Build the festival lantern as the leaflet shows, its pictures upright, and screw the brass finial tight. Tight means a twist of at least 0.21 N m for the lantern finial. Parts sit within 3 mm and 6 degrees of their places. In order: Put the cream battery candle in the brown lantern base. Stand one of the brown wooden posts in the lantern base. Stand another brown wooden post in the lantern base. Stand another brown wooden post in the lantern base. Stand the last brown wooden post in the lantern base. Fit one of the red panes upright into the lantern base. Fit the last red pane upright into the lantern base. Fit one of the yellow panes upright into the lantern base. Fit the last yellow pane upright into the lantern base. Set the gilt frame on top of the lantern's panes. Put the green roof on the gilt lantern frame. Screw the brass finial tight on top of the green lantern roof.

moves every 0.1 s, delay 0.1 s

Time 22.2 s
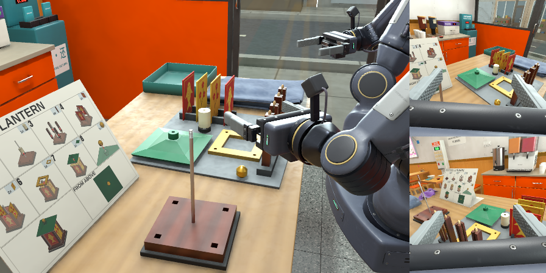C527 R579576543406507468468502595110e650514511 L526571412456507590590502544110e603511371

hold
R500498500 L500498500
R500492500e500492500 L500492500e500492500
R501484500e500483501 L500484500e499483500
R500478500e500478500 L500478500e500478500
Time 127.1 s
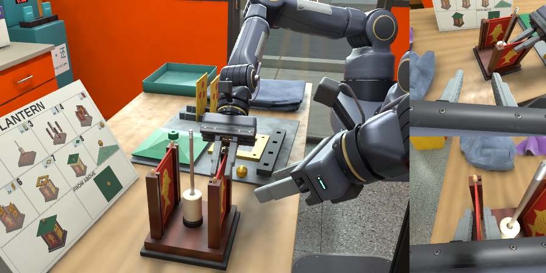C527 R510607414481558421403500523023e543545530 L525583368436561547559500581045e630582360

hold
hold
hold
R502496505
R503492510
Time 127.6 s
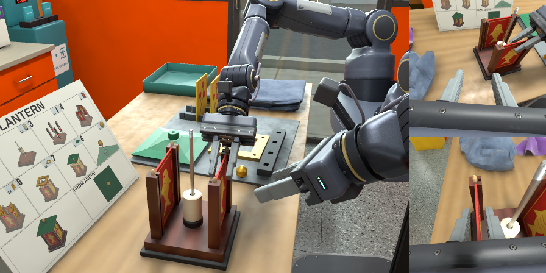C527 R510607414481558421403500523024e543545530 L525583368436561547559500581045e630582360

R505487518
R507482523
R507475524e505478521
R506471523e507477522
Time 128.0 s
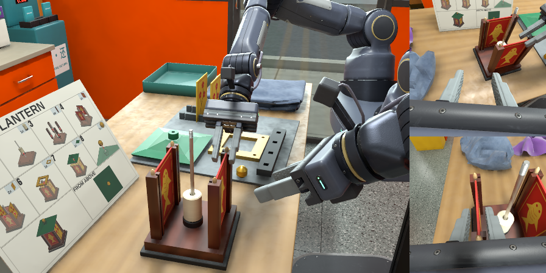C527 R512601422481558421403500524024e544539537 L525583368436561547559500581045e630582360

R504474527500500500500
R503480534500501500500
R501488544499502500500
R501494552
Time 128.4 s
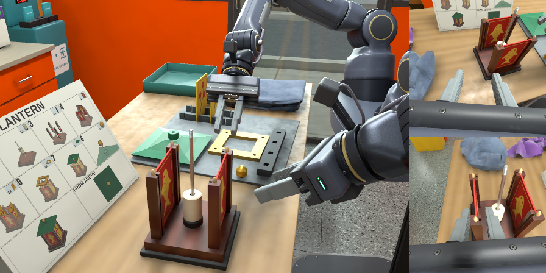C527 R513591434480557421403500525024e547530549 L525583368436561547559500581045e630582360

R501499555499502500500
R501499555499502500500
R501499554499502501500
R501499554499502501500
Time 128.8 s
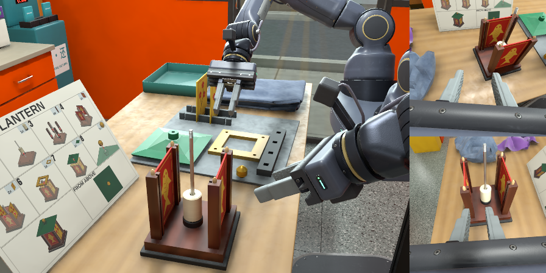C527 R513590458477556421404500528024e552530571 L525583368436561547559500581045e630582360

R501499554498502500500e522517550
R501499555
R501499555499502500500
R501500555499502501500
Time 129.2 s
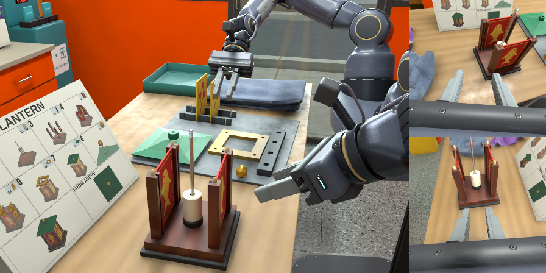C527 R513590481474555420405500531024e562537593 L525583368436561547559500581045e630582360

R501500554499502501500
R500501554
R498502555e534525530
R497504553
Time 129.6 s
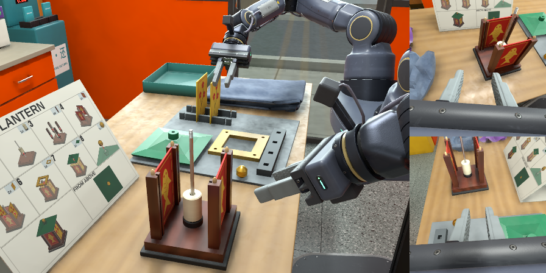C527 R512591505471554421406499533024e577547610 L525583368436561547559500581045e630582360

R496506553500500499500
R495507553
R494507553501500500500
R494507554
